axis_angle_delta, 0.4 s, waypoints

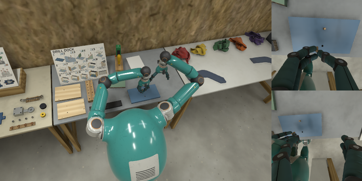R 384 -298 204, -1 1 -100, 0 -100 -1, 126, tips 0 -74 146, 12 74 147, -12 74 147. L 376 -174 97, 0 -1 -100, 0 -100 1, 0, tips 0 9 145, 12 -9 147, -12 -4 145. Base. Camera -375 184 1235, 55 -22 -81, -28 -96 7

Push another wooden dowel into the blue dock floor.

right position: 0.0 0.1 -0.1; rotation: -0.02 -0.95 0.30 0.4; thumb: 0.0 -0.6 -0.3
left position: -1.4 -2.8 -2.0; rotation: 1.00 -0.07 -0.02 0.6; thumb: 0.0 -0.3 -0.2; index: 0.0 0.5 -0.2; middle: 0.0 0.0 0.0
